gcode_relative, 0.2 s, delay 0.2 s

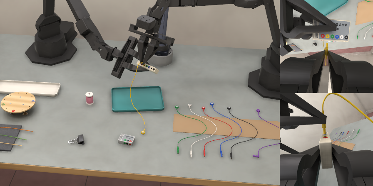R 340 18 181, 27 95 -13, 64 -28 -71, 14. L 376 11 228, 50 -20 -84, 24 97 -8, 5. Camera 1563 288 1005, -78 -19 -60, -24 97 1

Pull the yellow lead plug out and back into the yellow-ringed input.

T1 G91 G1 X0.3 Y0.0 Z1.7 A0.7 B0.5 C-0.1 S3.8
T2 G91 G1 X-0.4 Y0.5 Z-0.5 A0.3 B0.2 C-0.4 S0.0
